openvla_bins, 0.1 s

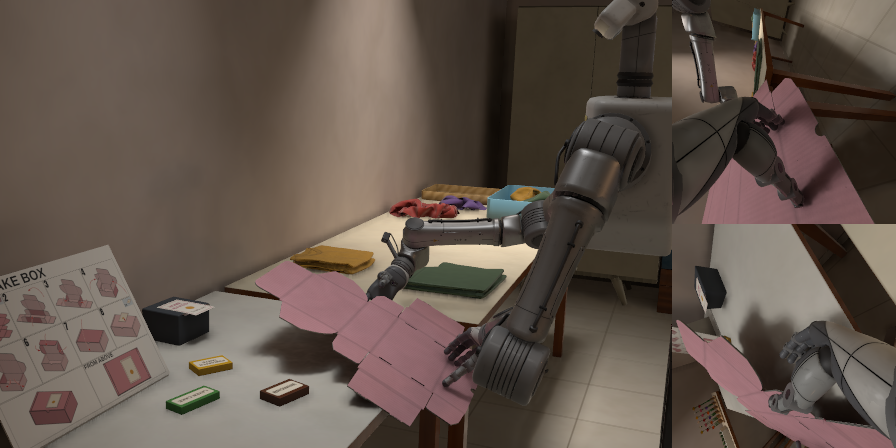R 91 180 2029, -26 13 -96, -55 80 26, 62, tips 12 12 134, 25 90 135, 6 90 135, -11 90 131. L 260 326 1791, -64 67 38, -25 28 -93, 104, tips 9 10 133, 25 -113 135, 6 -113 135, -11 -113 132. Base. Camera 1429, 2 -98 -19

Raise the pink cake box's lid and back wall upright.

125 131 118 128 128 128 153 128 128 128 128 128 128 128 128 128 128 128 128 128 129 128 128 128 128 255 128 128 128 128 127 128 128 128 128 128 128 128 128 128 128
